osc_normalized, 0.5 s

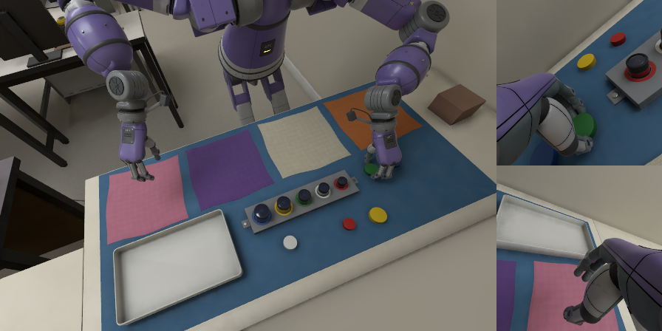R 328 -486 138, 0 1 -100, 84 -54 0, 50, tips 15 14 125, 24 79 126, 6 79 126, -10 40 66. L 539 137 15, 0 0 -100, -99 11 0, 33, tips 15 -20 124, 24 -69 125, 6 -69 125, -10 -40 60. Base. Camera 773 -317 674, -52 13 -84, 37 93 -9

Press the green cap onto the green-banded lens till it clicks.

[0.000, 0.000, 0.000, 0.000, 0.000, 0.000, -0.05, 0.000, 0.000, 0.000, 0.000, 0.000, 0.000, 0.000, 0.000, 0.000, 0.000, 0.000, 0.000, -0.001, 0.000, 0.104, 0.000, 0.000, -0.014, 0.61, 0.000, 0.000, 0.000, 0.000, 0.000, 0.000, 0.000, 0.000, 0.000, 0.000, -0.006, -0.010, 0.000, 0.000, 0.000]
